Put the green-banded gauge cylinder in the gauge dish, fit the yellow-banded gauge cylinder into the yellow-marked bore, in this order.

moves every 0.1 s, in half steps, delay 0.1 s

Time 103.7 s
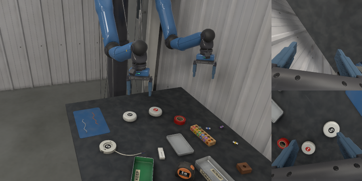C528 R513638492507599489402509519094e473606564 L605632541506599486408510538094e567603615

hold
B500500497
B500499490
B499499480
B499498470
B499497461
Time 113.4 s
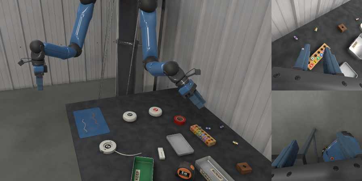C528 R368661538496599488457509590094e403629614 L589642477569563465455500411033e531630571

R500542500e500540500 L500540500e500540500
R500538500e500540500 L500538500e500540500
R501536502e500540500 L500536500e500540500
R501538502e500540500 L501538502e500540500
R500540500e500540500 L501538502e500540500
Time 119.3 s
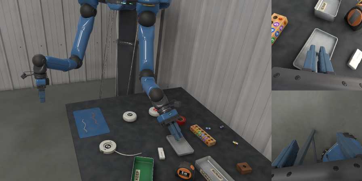C528 R369679538496599488457509590094e403647614 L561673453548563439421501439011e526647568

hold
hold
L500502500500500500517
hold
hold
hold
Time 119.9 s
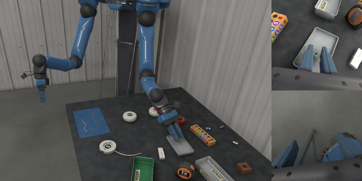C528 R368679538496599488457509590094e403647614 L561673453548563439421501439028e526647568

hold
hold
hold
L500498500
L500496500
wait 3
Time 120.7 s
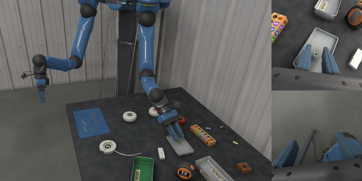C528 R368679538496599488457509590094e403647614 L561673453548563439421501439028e526647568

L501482502500500500506
L505460502
L527446504499496498500
L551442506497494499500
L575444507497492499500
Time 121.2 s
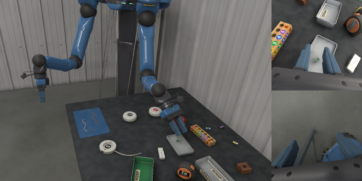C528 R368679538496599488457509590094e403647614 L567662454549562439422501437034e528646566

L592448509496490497500
L600464512495488496500
L604478512496488497500
L607490512496488497500
L608498514495490496500
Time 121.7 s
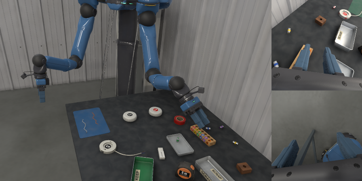C528 R368679538496599488457509590094e403647614 L595654456557559443429500429034e538642563

L605510513495490496500
L602518513496488497500
L591532512496490497500
L575544509498492496500
L556542506498494496500
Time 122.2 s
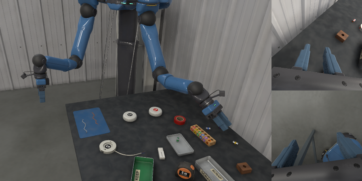C528 R369679538496599488457509590094e403647614 L621661459564556447436500423034e548639561

L537532505499496498500
L517518502499498498500
hold
hold
hold
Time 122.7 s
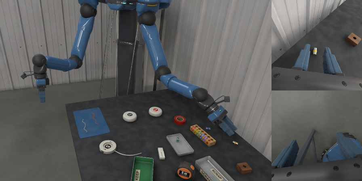C528 R368679538496599488457509590094e403647614 L626665460566554448438500422034e550637561

L505512497
L513524491
L517530489
L515532490
L510530493
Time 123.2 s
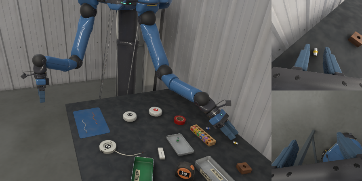C528 R369679538496599488457509590094e403647614 L629672457566554448438500422034e552634558

L504526495
L502518499
L500512500
L500506500
hold
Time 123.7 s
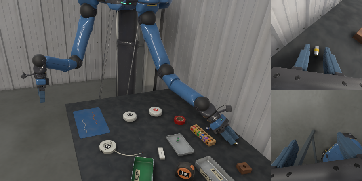C528 R369679538496599488457509590094e403647614 L630677457566554448438500422034e553633556

hold
hold
L500500500500500500466
hold
hold
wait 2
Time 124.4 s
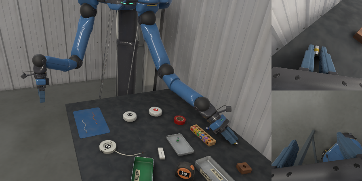C528 R369679538496599488457509590094e403647614 L630677457566554448438500422011e553633556

hold
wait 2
L498482501499500503500
L496468502496498505500
L494470506491496509500
L491476505486492517500
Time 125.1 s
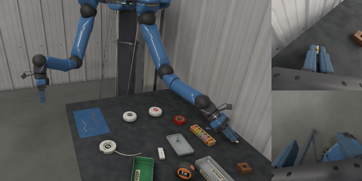C528 R369679538496599488457509590094e403647614 L630673457565555447438497421011e552634558

L491476505480490522500
L489478506479488525500
L488478507479486528500
L489476506479486528500
L489476506480486527500
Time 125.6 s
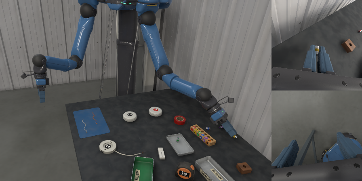C528 R369679538496599488457509590094e403647614 L627666459558559443451469418011e552636561

L489476506481486528500
L488478507481486528500
L488478507481486528500
L486480508484486529500
L484480509485484531500
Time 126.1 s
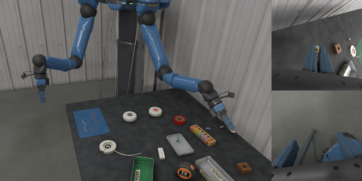C528 R369679538496599488457509590094e403647614 L623660460549563440475444421011e553637562

L483482511485484531500
L483482511486484528500
L482484510486482528500
L480486509487482530500
L479490511489482531500
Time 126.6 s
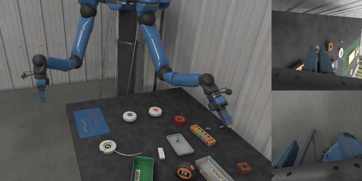C528 R369679538496599488457509590094e403647614 L618656463540567438506430428011e553638564

L477492512489482531500
L475494513489482531500
L475496513491482530500
L476496511491482530500
L476498511491480530500
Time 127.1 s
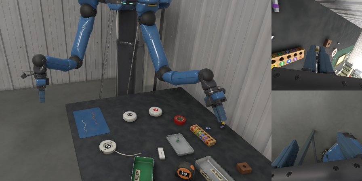C528 R369679538496599488457509590094e403647614 L612654467531572437539430439011e552640566

L477500512494480531500
L475500513494480531500
L475502513496480530500
L477504512496478530500
L477506512496478530500
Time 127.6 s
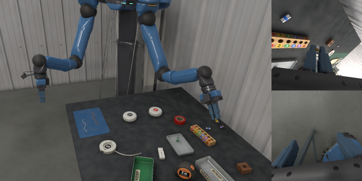C528 R369679538496599488457509590094e403647614 L605654470522576438568443454011e551641568

L477508512497478529500
L477508512497478529500
L477510512500478530500
L479512511500476530500
L481514511499476528500
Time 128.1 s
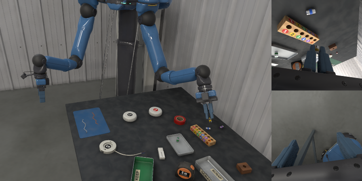C528 R369679538496599488457509590094e403647614 L599657473513579441590465473011e550643569

L481518511501476527500
L481518511501476527500
L481518508503476526500
L482518510504478525500
L484520509503480521500
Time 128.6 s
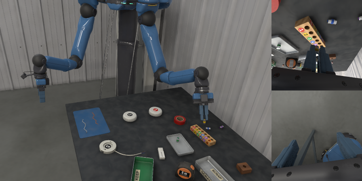C528 R369679538496599488457509590094e403647614 L593662476506583444599490495011e549644570

L488522507502484517500
L491524505501490511500
L495526503
L498516501
L500504500
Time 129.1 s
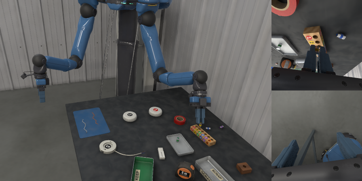C528 R369679538496599488457509590094e403647614 L591668477502584446600501506011e548645572

hold
hold
L501502502501502497500
L501504502501504497500
L500506500
L500506500
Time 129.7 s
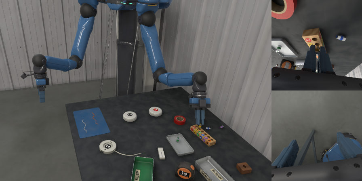C528 R369679538496599488457509590094e403647614 L591669477503584446600499504011e548645572

L500506500
L500506500
L500508500
L501508502
L501506502
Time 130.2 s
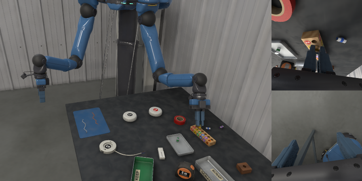C528 R369679538496599488457509590094e403647614 L591671477503584446600499504011e547646573

L500504500
hold
hold
hold
L500498500499500498512
hold
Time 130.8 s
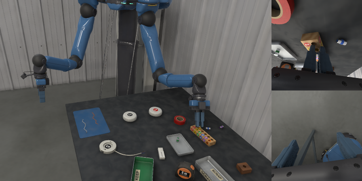C528 R369679538496599488457509590094e403647614 L591672477503584446600499504011e547646573

hold
hold
hold
hold
hold
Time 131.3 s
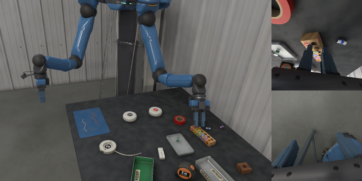C528 R369679538496599488457509590094e403647614 L591672477503584446600499504023e547646573

hold
L499480503500500500527
L499458507
L499442519
L499434532501500502500
L498432542
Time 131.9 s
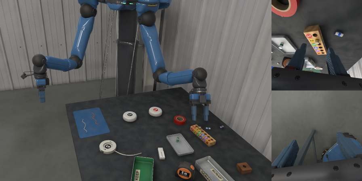C528 R368679538496599488457509590094e403647614 L591660481503584446600499504050e548645573

L499434544
L498444538
L499460528
L499480514
L500494504
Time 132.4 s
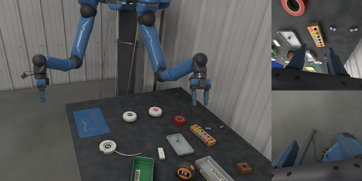C528 R368679538496599488457509590094e403647614 L591647490503584446600499504050e550645574

L500498500
hold
hold
hold
hold
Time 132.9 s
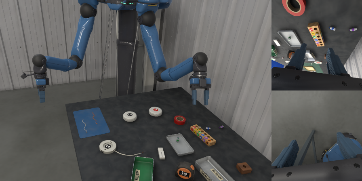C528 R369679538496599488457509590094e403647614 L591647490503584446600499504050e550645573

hold
hold
hold
hold
